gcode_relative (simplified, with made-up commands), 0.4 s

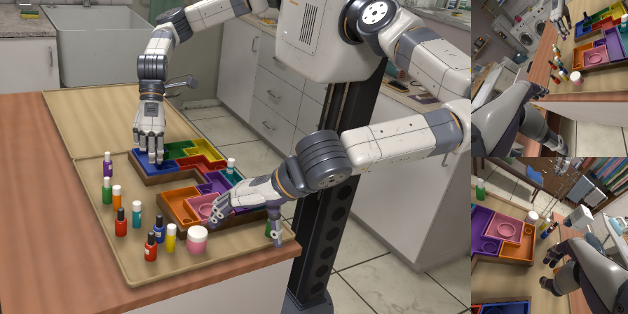R 515 7 131, -2 1 -100, 36 93 0, 24, tips 15 27 125, 24 66 126, 6 66 126, -10 41 65, -22 40 58. L 479 419 199, 0 0 -100, -57 82 0, 96, tips 15 12 123, 21 -106 124, 4 -106 125, -13 -107 122, -28 -104 102. Base. Camera 854 952 715, -45 -74 -49, -88 46 12

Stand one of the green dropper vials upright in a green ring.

T1 G91 G1 X89.0 Y-6.1 Z-5.1 A-0.3 B-0.1 C-15.9 S24.0
